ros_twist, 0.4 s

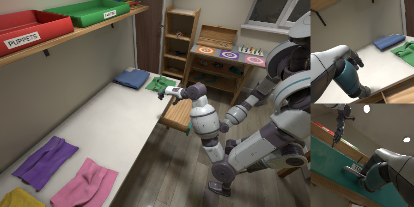R 446 -136 710, 99 1 -13, 13 -2 99, 0, tips 21 50 152, 31 60 153, 7 57 152. L 665 122 994, 26 -18 -95, -97 0 -26, 70, tips 21 -13 153, 30 -103 155, 6 -103 154. Base. Camera 459 843 1649, 28 -68 -68, -91 -42 4

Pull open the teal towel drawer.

right_twist: {linear: {x: -0.025, y: 0.000, z: 0.000}, angular: {x: 0.00, y: 0.00, z: 0.00}}
right_gripper: {position: 0.000}
right_thumb: {thumb_x: 0.000, thumb_y: 0.000, thumb_z: 0.000}
right_index: {index_x: 0.000, index_y: 0.000, index_z: 0.000}
right_middle: {middle_x: 0.000, middle_y: 0.000, middle_z: 0.000}
left_twist: {linear: {x: 0.000, y: 0.000, z: 0.000}, angular: {x: 0.00, y: 0.00, z: 0.00}}
left_gripper: {position: 0.069}
left_thumb: {thumb_x: 0.000, thumb_y: 0.000, thumb_z: 0.000}
left_index: {index_x: 0.000, index_y: 0.000, index_z: 0.000}
left_middle: {middle_x: 0.000, middle_y: 0.000, middle_z: 0.000}
cmd_vel: {linear: {x: 0.000, y: 0.000}, angular: {z: 0.000}}
